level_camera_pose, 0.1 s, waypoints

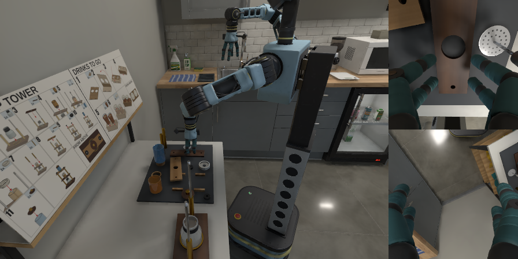R 209 241 1276, 0 100 0, -55 0 -84, 112, tips 19 -66 131, 19 66 131, -19 66 131, -19 -66 131. L -39 671 942, 0 100 0, 8 0 100, 44, tips 18 31 131, 19 -30 131, -19 -30 131, -19 30 131. Base. Camera 719, -2 50 86, 100 3 0
R552560569500600500445500416112t500500500i500500500m500500500r500500500 L490668486500600500508500600044t500500500i500500500m500500500r500500500 B500500500

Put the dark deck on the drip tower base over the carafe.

L490670486500600500508500600047t500501500i500498500m500498500r500502500
